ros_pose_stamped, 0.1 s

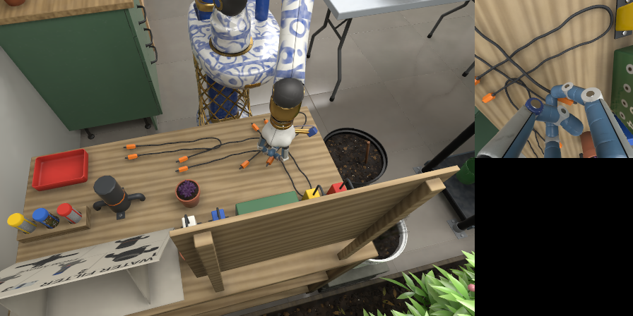R 526 18 71, 4 -4 -100, 69 -72 5, 12, tips 0 28 100, 7 0 140, -7 0 140. Base. Camera 955 -207 818, -51 13 -85, 25 97 0
pose: {position: {x: 0.5265, y: 0.0181, z: 0.0708}, orientation: {x: 0.927, y: 0.374, z: 0.012, w: 0.025}}
gripper: {position: 0.0124}
thumb: {thumb_x: 0.0000, thumb_y: 0.0283, thumb_z: 0.0996}
index: {index_x: 0.0070, index_y: -0.0002, index_z: 0.1396}
middle: {middle_x: -0.0072, middle_y: 0.0000, middle_z: 0.1397}
base: {forward: 0.0000, left: 0.0000, turn_left: 0.000}

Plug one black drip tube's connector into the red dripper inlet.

pose: {position: {x: 0.5366, y: 0.0673, z: 0.0856}, orientation: {x: 0.874, y: 0.485, z: 0.018, w: 0.027}}
gripper: {position: 0.0117}
thumb: {thumb_x: 0.0000, thumb_y: 0.0282, thumb_z: 0.0997}
index: {index_x: -0.0057, index_y: -0.0013, index_z: 0.1319}
middle: {middle_x: 0.0064, middle_y: -0.0011, middle_z: 0.1319}
